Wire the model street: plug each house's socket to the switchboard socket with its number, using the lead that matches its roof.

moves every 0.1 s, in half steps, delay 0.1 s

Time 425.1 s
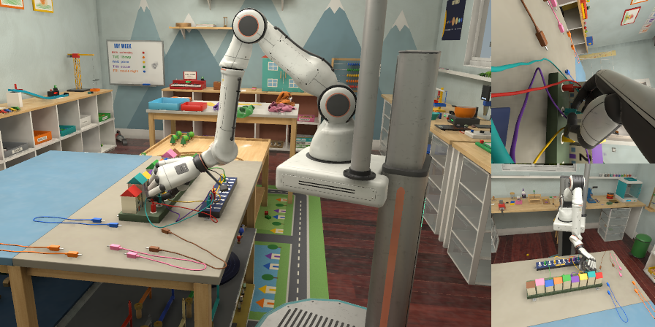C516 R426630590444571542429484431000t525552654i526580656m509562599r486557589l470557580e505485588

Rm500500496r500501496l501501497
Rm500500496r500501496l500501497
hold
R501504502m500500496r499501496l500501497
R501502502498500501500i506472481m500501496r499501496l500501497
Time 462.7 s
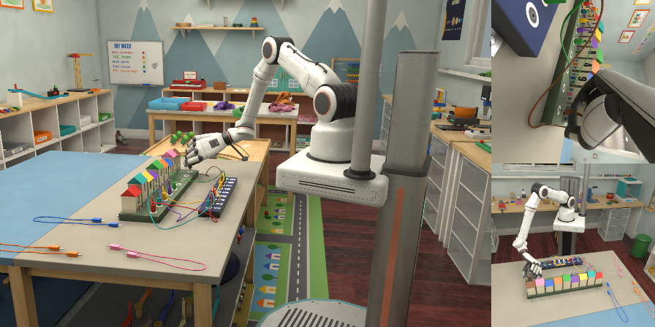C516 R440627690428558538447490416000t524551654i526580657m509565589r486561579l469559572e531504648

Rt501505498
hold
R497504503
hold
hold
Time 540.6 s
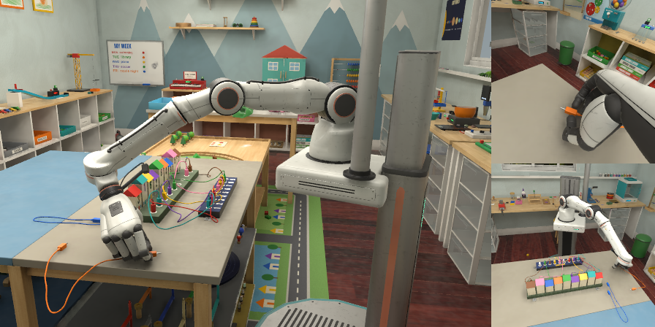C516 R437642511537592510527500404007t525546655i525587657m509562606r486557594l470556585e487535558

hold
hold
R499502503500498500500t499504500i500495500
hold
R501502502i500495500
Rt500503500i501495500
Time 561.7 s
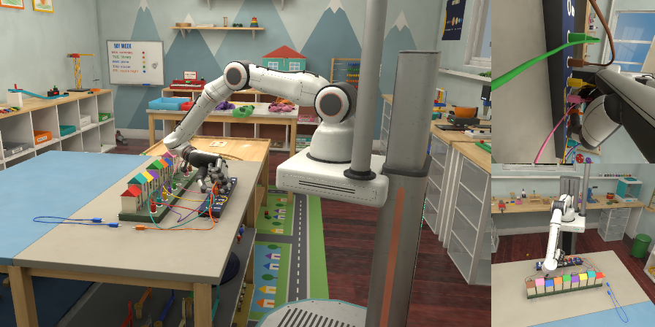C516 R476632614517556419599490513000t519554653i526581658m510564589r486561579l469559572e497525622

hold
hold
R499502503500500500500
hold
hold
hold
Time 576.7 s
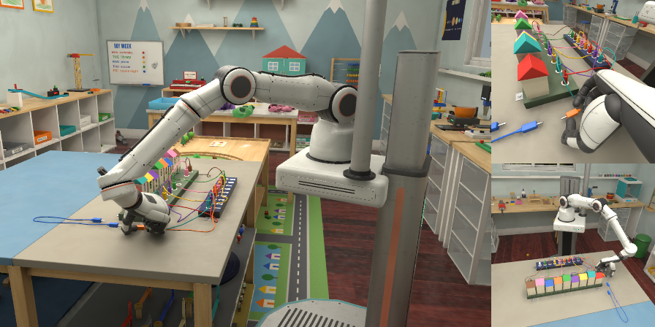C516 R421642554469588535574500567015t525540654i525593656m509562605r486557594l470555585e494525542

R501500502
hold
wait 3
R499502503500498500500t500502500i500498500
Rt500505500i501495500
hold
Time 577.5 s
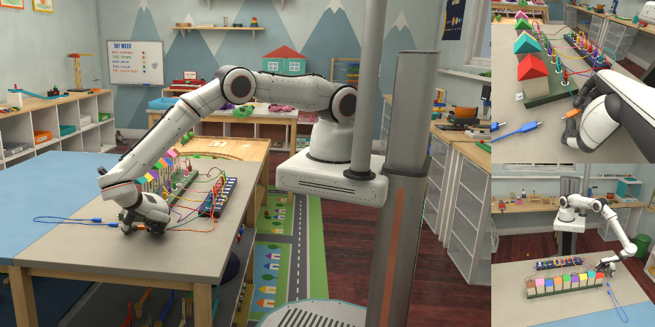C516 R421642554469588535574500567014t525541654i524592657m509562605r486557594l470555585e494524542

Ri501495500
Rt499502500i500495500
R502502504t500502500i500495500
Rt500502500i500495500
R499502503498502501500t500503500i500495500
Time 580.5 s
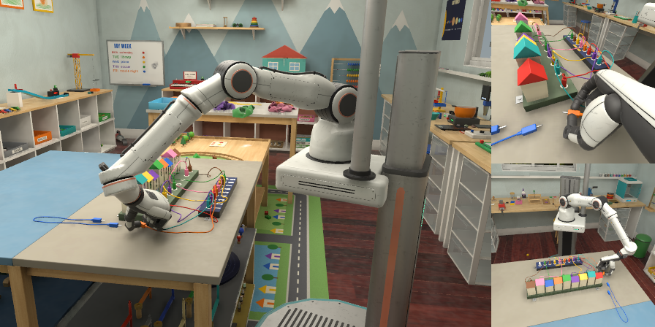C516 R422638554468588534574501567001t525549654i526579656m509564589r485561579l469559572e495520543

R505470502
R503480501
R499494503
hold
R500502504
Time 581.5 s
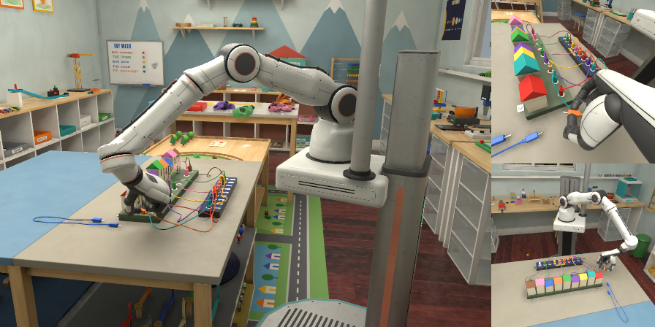C516 R423622554470592524580511559001t525550654i526579656m509564589r485561579l469559572e498504548

R498376505450532507500t500507497i501493497
R498378505449532508500t500508497i501492496
R499378507449530508500t501509496i502491496
R499380507449528509500t501510496i502490495
R499380507448526512500t501511495i502489494
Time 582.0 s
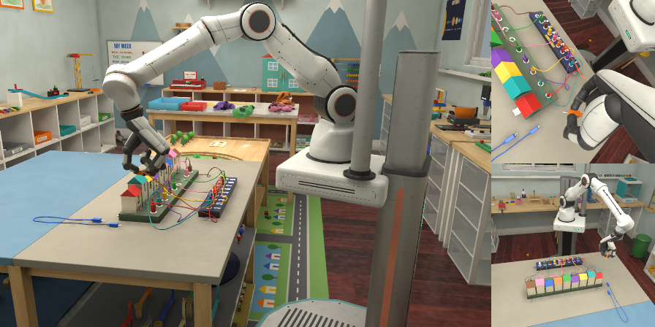C516 R423589553463593491590538523000t525550654i527579657m509564588r485561579l469559572e511478566

R500382509449526514500
R499386518449528514500
R500390529450530516500
R501404548453532517500
R504416564455534516500
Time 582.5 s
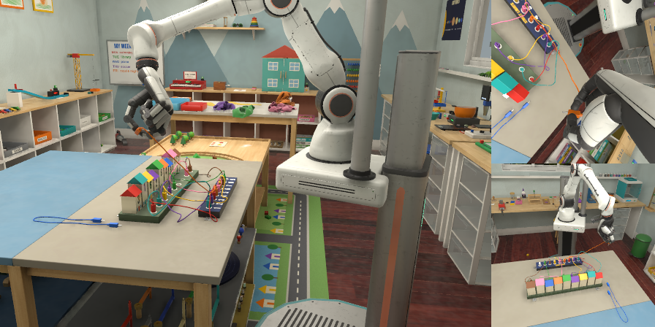C516 R422559557444575466583552478000t525550654i526579656m509564588r485561579l469559572e530463580

R508430577456538515500
R514444586458540514500
R519466588461540511500
R522488589461542506500
R523516586460544504500
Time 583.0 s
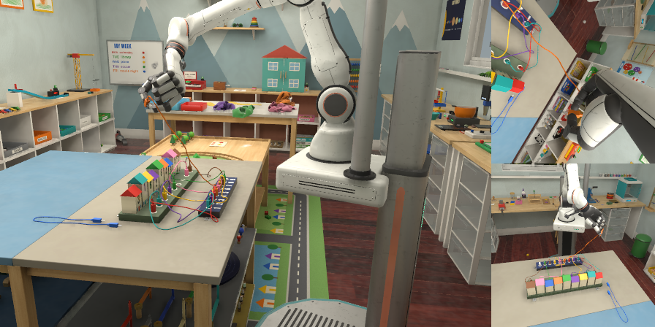C516 R426545580421553468557540428000t525550654i526579656m509564588r485561579l469559572e545457589

R526538583461544502500
R527556580462544499500
R526564578463546497500
R526568578466548498500
R525566576469548499500
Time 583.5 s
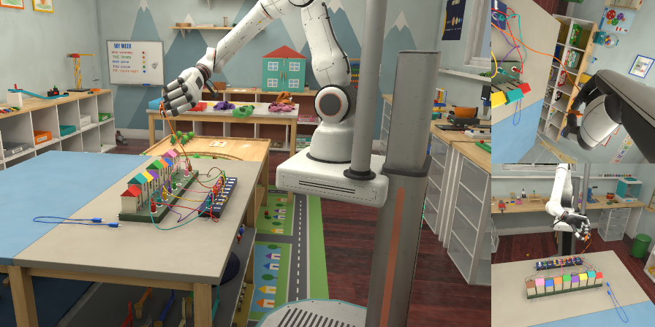C516 R432557600412546485523512404000t525550654i526579656m509564588r485561579l469559572e546458597

R525568576471548498500
R523572577472550495500
R522578578474552496500
R517584578476552495500
R507592574480548494500
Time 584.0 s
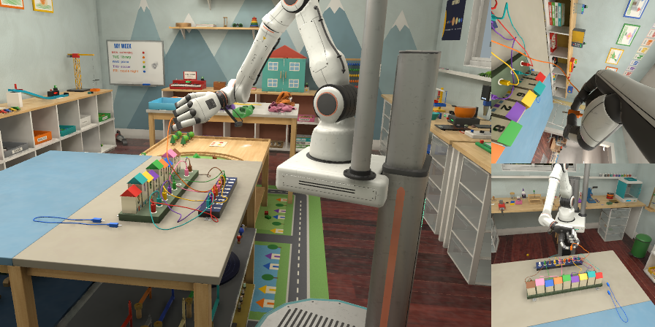C516 R438577622413548513477485404000t525550654i526579656m509564588r485561579l469559572e542463608

R493598569482546495500
R485604564486544493500
R481604561490540491500
R479606557494538492500
R478606554496536491500
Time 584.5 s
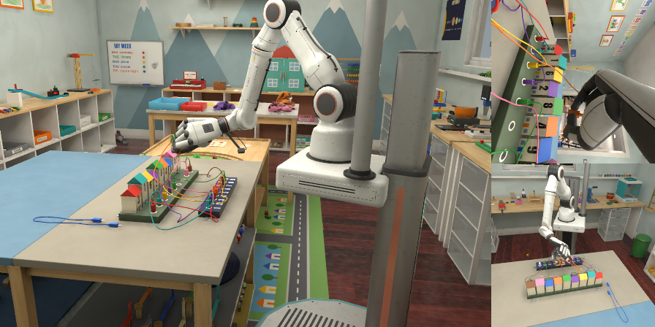C516 R435604641427556538441476423000t525550654i526579656m509564588r485561579l469559572e528477621

R483598540496530491500
R488588527499524492500
R492568512499516494500
R494546501499510494500
R495522498
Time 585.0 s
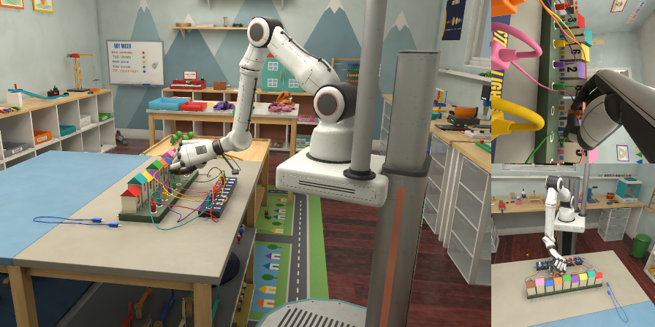C516 R434625648440562549426478437000t525550654i526579656m509564588r485561579l469559572e517490625

hold
R498502501t501510496i502490495
Rt500507497i501493497
Rt500505498i501495498
hold
R496504502
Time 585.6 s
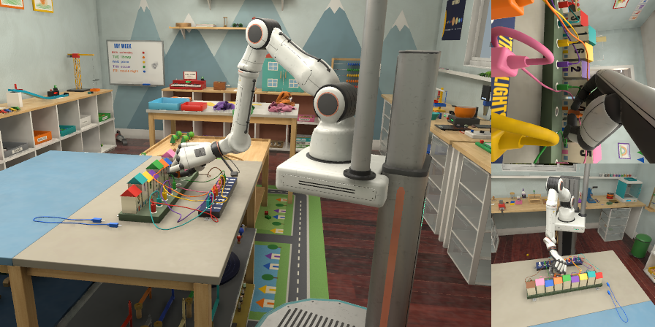C516 R434626648440563550425479437000t525550654i526579657m509564588r485561579l469559572e516490625

hold
hold
R499502503
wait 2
R499504503
R499510503497500503500
R500514504
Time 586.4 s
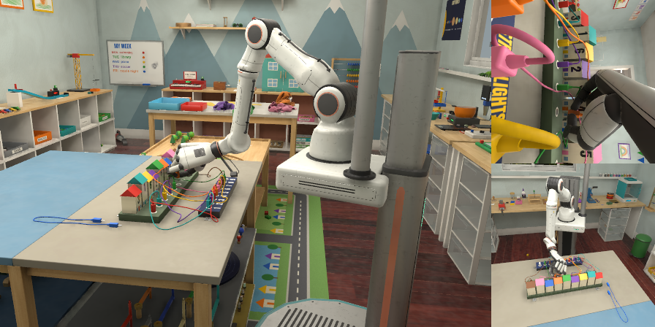C516 R433627648439562549426478437000t525550654i526579657m509564588r485561579l469559572e516491625

R502516504497500503500t500506498i501494497
R499512503497500503500t500507498i501493497
R499512503t500506498i501494497
R499510503t500507497i501493497
R503508501t500506497i501494497
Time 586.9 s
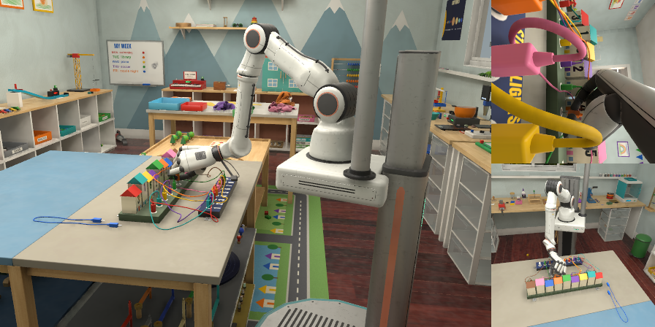C516 R433629648438562548426475437000t525550655i526579657m509564588r485561579l469559572e515494627

R504508500t500507497i501492497
R505508498t501509497i502491496
R503506497t501510496i502490495
R503506497t501511495i502489494
R503508497t501512495i502488494
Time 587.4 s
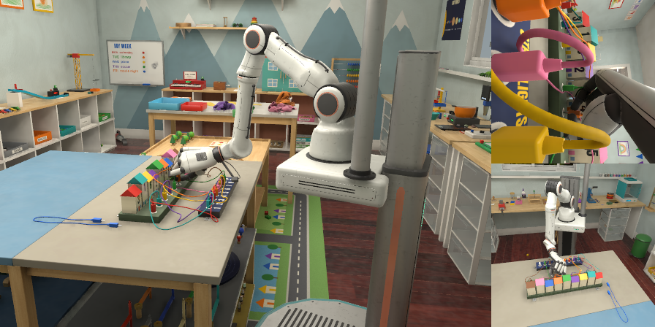C516 R434630647438562549426475438000t524550655i526579657m509564588r485561579l469559572e514494627

hold
R502510499
hold
hold
hold
hold
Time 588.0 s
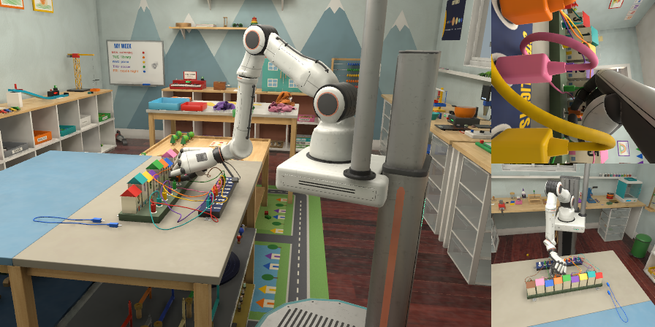C516 R434630647438562548426475438000t523550655i526579657m509564588r485561579l469559572e514495627

R502510499
hold
R502510499
hold
hold
hold
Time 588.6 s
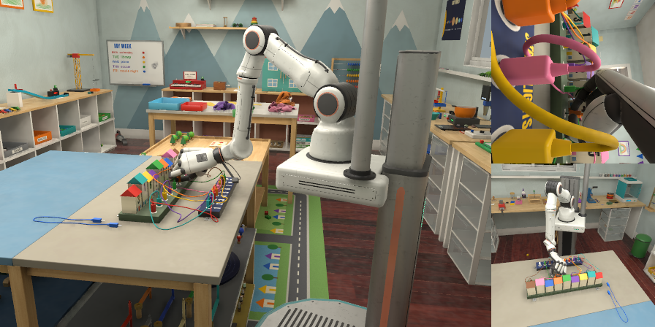C516 R434631647438562548426475438000t522551655i526579657m509564588r485561579l469559572e514495627

hold
R501508497
hold
R501508497
R501508497
R501510497
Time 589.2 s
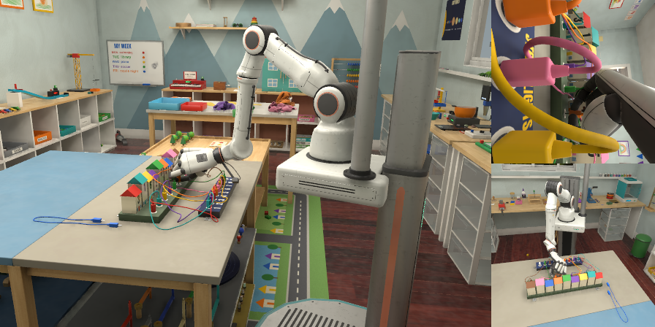C516 R435631647438562549426475438000t522551655i526579657m509564588r485561579l469559572e514495627

R501512497
hold
R500512500
R498512501
R498512501
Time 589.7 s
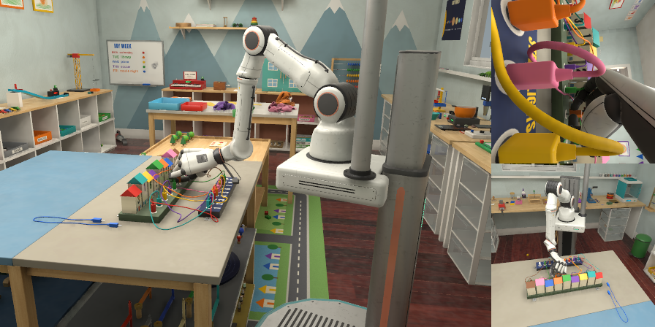C516 R435632646438562548426475438000t522551655i526579657m509564588r485561579l469559572e513496627

hold
hold
hold
hold
hold
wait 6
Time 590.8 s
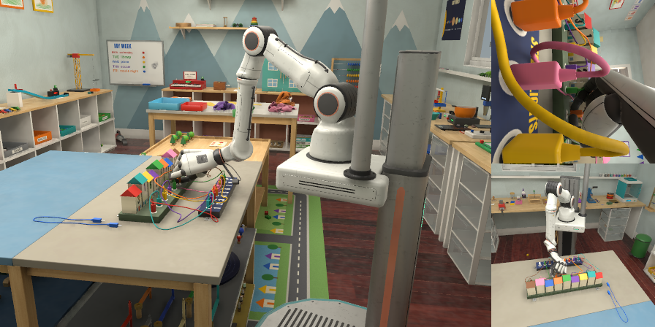C516 R435632646438562548426475437000t522550655i526579657m509564588r485561579l469559572e513496627

hold
hold
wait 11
R497506503
hold
R497504503
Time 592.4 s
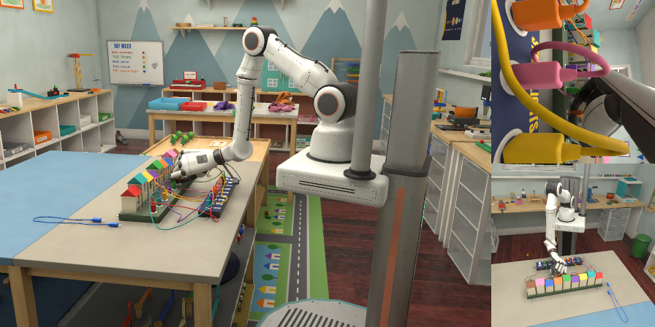C516 R435632646438562548426475437000t522550655i526579657m509564588r485561579l469559572e513496627

R495504504
R495506504
R497508503
R497510503
R497512503
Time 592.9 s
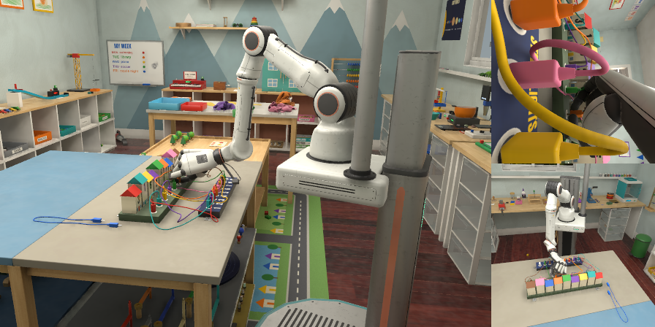C516 R435632646438562548426475437000t522550655i526579657m509564588r485561579l469559572e513496627

hold
R497502503
hold
hold
hold
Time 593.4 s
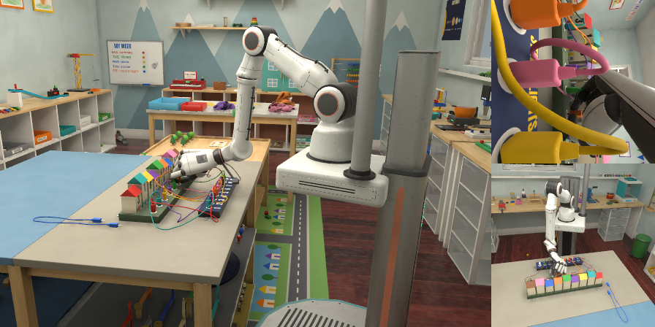C516 R435632646438562548426476437000t523550655i526579657m509564588r485561579l469559572e514496627

hold
hold
R496504502
hold
R495506502
R495508504
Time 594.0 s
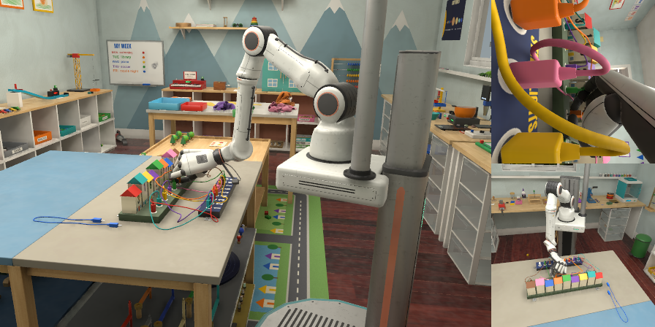C516 R434632646438562548426475437000t522550655i526579657m509564588r485561579l469559572e513496627

R497508503
R497510503
hold
R499502503
hold
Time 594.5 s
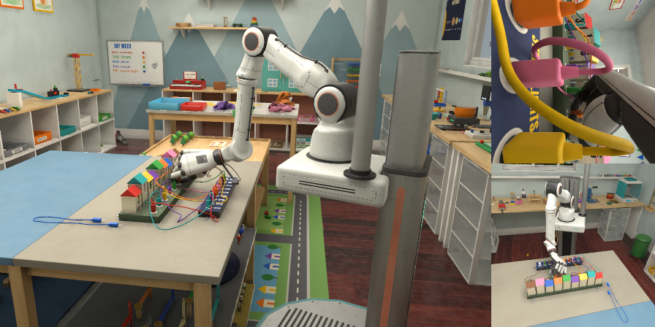C516 R435632646438562548426475437000t522550655i526579657m509564588r485561579l469559572e513496627

R497502503
hold
hold
hold
R496506502t504514494i503487493
R496508502t504515493i503486492
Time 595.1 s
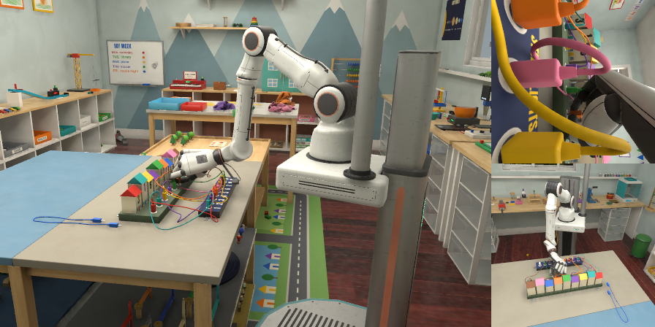C516 R434632646438562548426475437000t522550655i527578657m509564588r485561579l469559572e513496627

R496510502t504516493
Ri502485492
hold
R497510503
hold
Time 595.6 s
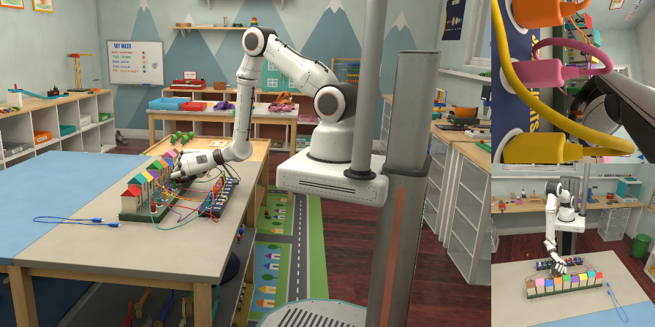C516 R434632646438562548426475437000t522550655i526578657m509564588r485561579l469559572e513496627

hold
R499502503500500500500
hold
hold
hold
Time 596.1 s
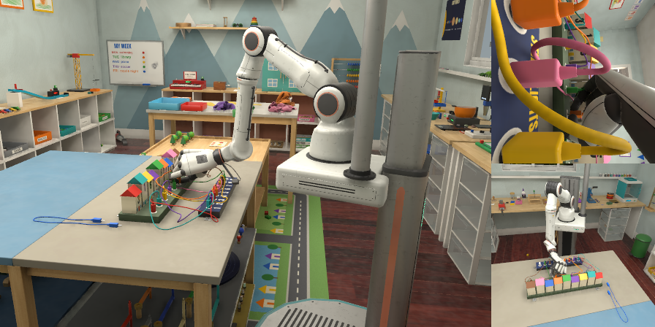C516 R435632646438562548426475437000t523550655i526578657m509564588r485561579l469559572e513496627

R499502503500500500500
hold
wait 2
R499504503
R497506503500498500500t503514494i502488493m500500502r500500501l501499501
R496510502t503506496i501497496m500499507r500500504l501498505
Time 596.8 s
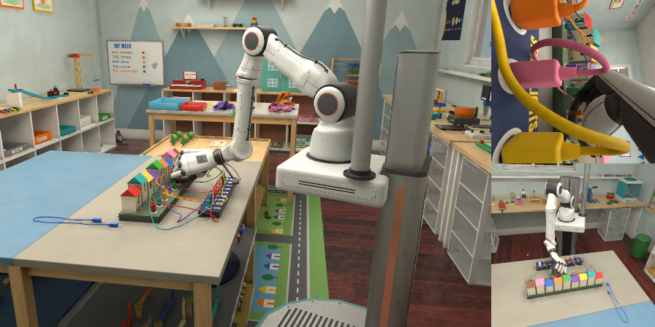C516 R435632646438563548426475437000t523550655i526578657m509564589r485561580l469559572e513496627

R496510502t502498499i499506499m500498514r500497511l501497509
R496508502501500502500t502496500i499509500m500499509r500497512l501497510
R495500504t502495501i499509500
R494492507502502499500i499506500m500500503r500499504
R495486509i500504500m500499505l501500502
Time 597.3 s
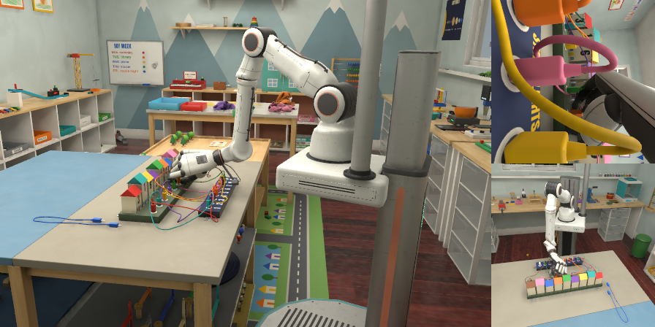C516 R434632647438562548426475437007t524546654i525588656m509562600r486558592l470555583e513496627

R495484509500500500500i500502500r500500501
R497490508t500501500i500499500m500501504
Ri500497500
Rm499501502
Rm499501501
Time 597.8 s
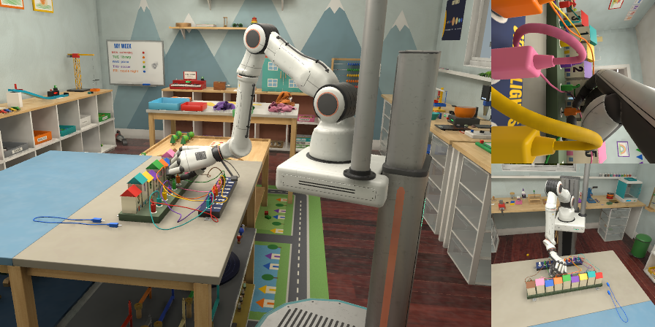C516 R433629648438562548426475437008t525546655i525589657m509562606r486557594l470555585e515494627

Rt500502500i500498500
R499502503500498500500t500504500i501495500m500500499
hold
Rt500504500i501495500
R499504503500502500500i500495500
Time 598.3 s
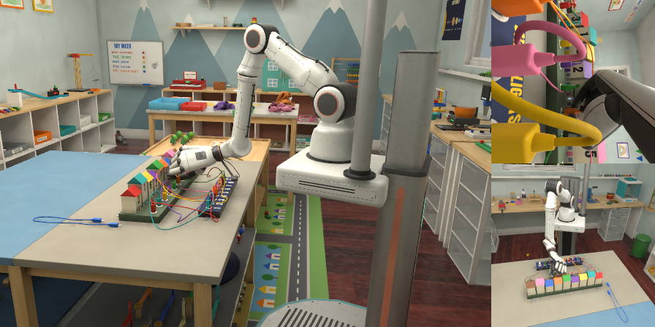C516 R433629648438562548427475437002t525549655i526584657m509562605r486557594l470555585e515494627

Rt500503500i500495500
R499502503499498498500t500504497i500494497r500500499l500500499
R499502503t502517491i503483490m500500496r500500496l500501497
R499502503500502500500t504527484i506474482m500500495l501500496
R498502501t505530483i506473482m500500495r500500496l501501496
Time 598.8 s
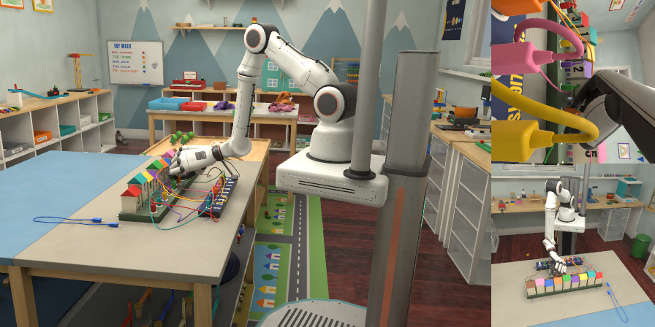C516 R433629648438562548426476437000t524550655i526579655m509561601r486557591l470556582e515494627

Rm500500495r500500496l501501496
Rm500500496r500500496
Rt505530482m500500496r500501496l501501497
Rm500500496r500501496l500501497
R496502500504498494500
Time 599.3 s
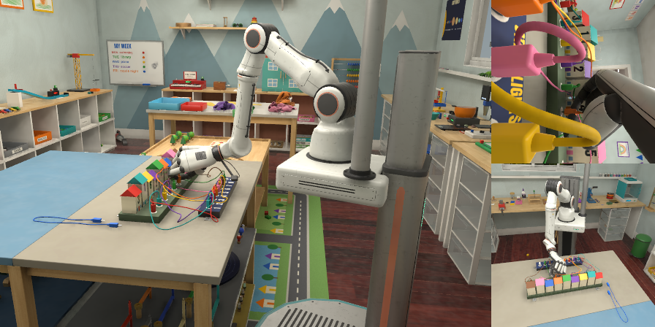C516 R433629648439562549426476437000t524550655i526578655m509562595r486558585l470558577e515494627

R495502498507494490500i505475484m500500496r500501496l500501497
R497506497506496493500
R497510499m500501497r500501497l500501497
R497516499t505530482m500502498r499502498l500501498
R499520498
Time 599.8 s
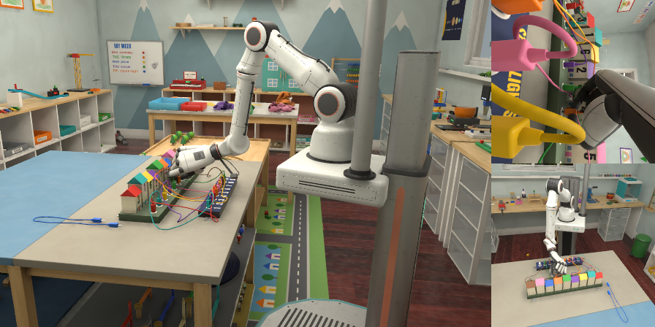C516 R433630648440563550427482434000t523551654i527578655m509563590r486559580l469559573e515492625

R499522498
R500522500
R500524500
R500528500
hold
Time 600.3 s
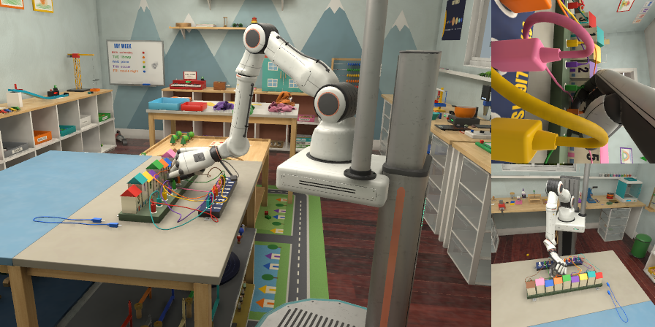C516 R433631648440563550427482435000t518553653i527579655m509564590r486560580l469559572e514494626

hold
R500522500
R500518500
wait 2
R503512501t510525487i504477486m500500501l500500501
R503508503t509513494i502489494m500499506r500499505l500500503
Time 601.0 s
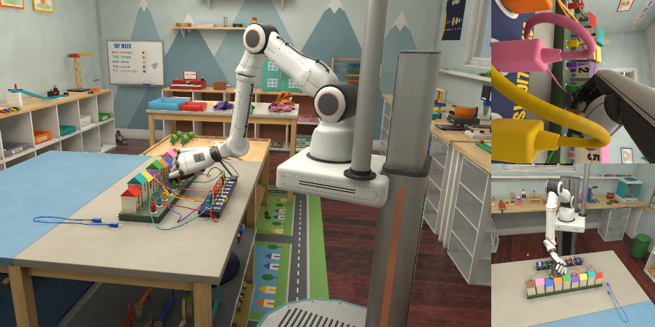C516 R433631647440563549427482435000t518553653i527579655m509564590r486560580l469559572e514494626

R503508503t507498500i499504500m500499508r500497511l502496507
Rt506493501i498509501m500497512r500499508l502496510
R501504502497498497500t505492502i497510502m500499511r500499504l501497508
R500496504491498495500t503493501i498508501m500498505r500500503l500499505
R500492504489498494500t501497501m500501503r500500503
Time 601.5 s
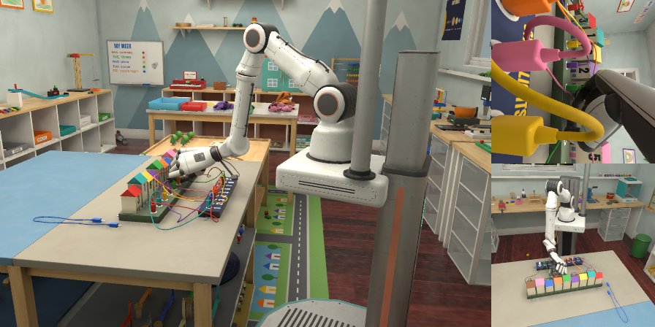C516 R433631648441566547427481434009t525545655i525589657m509561604r486558590l469555583e515493626

R502492504490496493500t499500500i500499500m500501502r500500503
R500496504493498494500m500502502r500500502
Rm499502502r500499502
Rt500501500
R499502503
Rt500502500i500497500
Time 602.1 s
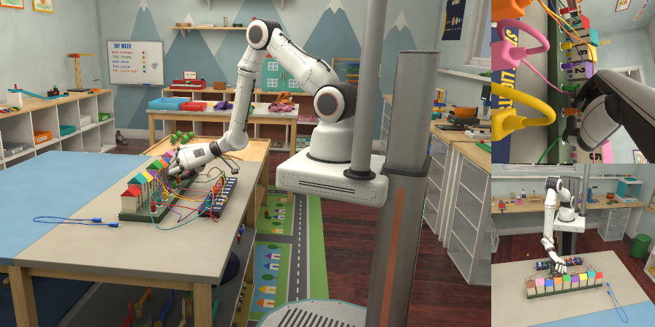C516 R434630647443570543427481434009t524545655i525589657m508562606r486557594l470555584e517490626

Rt500504500i501494500m501500500
R497502503t500504500
Rt500504500i501494499
Rt500503500i500499500
Rt500503500m499500500
Rt500503500
Rt501504497i501493497m500500499r500500499
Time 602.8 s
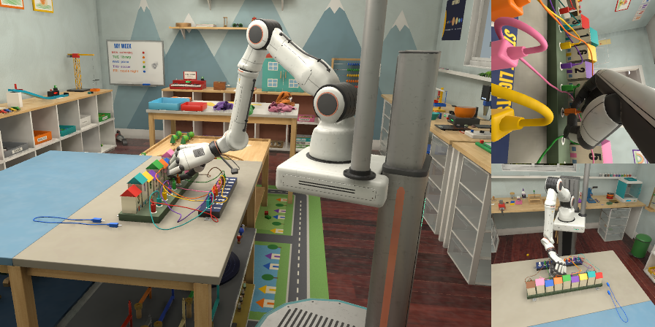C516 R434630648443570543427481434001t524551655i526584657m509562606r486557594l470555584e517490626

Rt502516491i503482490m500500496r500501496l501501497
Rt504526485i506473483m500499495r500500496l501501496
Rt504528484i506472482m500500495r500500496
R499502503500498500500m500500495r500500496l501501496
Rt504529483m500500496r500500496
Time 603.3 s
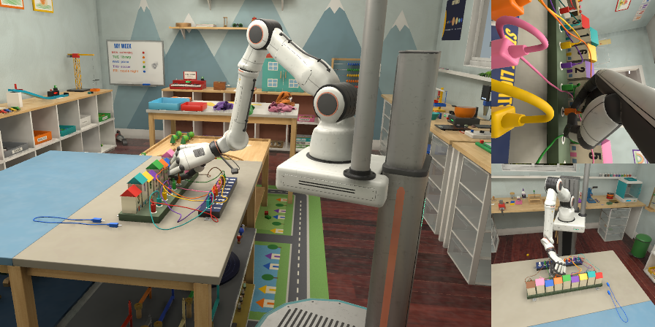C516 R434630648443570543428481434000t525552654i526579656m509562599r486557589l470556580e517490626

Rm500500496r500501496l501501497
Rm500500496r500501496l500501497
hold
Ri506473482m500500496r500501496l500501497
Rm500500496r500501496l500501497
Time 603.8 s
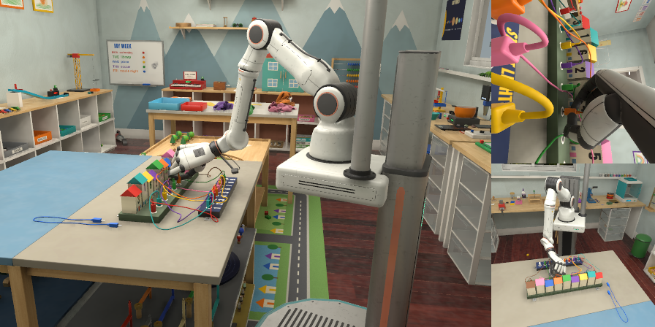C516 R434630648442570543428481434000t525552654i526579656m509562593r486558583l470558575e517490626

hold
Rm500502498r499502498l500501498
hold
hold
R497506499
R497508499
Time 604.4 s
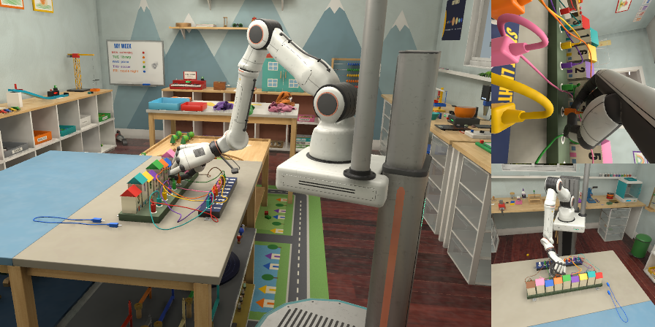C516 R434630648442570543428481434000t525552654i526579656m509564590r486560580l469559572e517490626

R499512498
R497516499
R497520499
R499524498
R499526498
